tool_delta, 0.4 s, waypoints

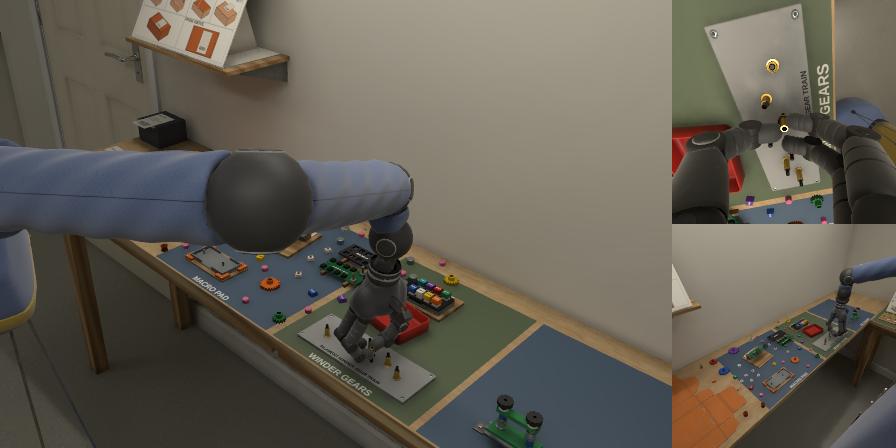R 73 870 1064, -11 99 6, -86 -6 -50, 0, tips 0 -13 159, 15 11 160, -15 8 159. Base. Camera 1699, 1 49 87, 100 -1 0

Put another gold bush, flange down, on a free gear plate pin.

R502499515500500500499t500501499i500496498m500500500 B500500500
